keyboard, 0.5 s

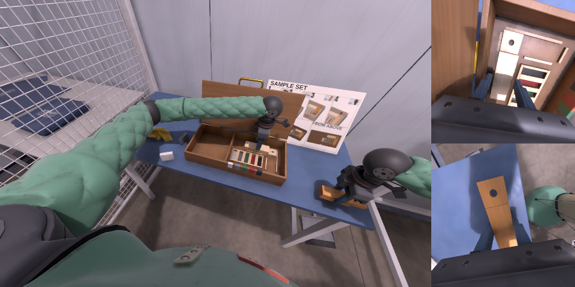R 457 537 218, -1 100 0, -36 0 -93, 39. L 210 525 473, 0 100 0, -31 0 -95, 47. Base. Head 12 48. Camera 590, 0 74 67, 100 1 0

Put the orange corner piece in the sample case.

R> a19 r66 w16 q9 x39 L> a62 r37 w12 z3
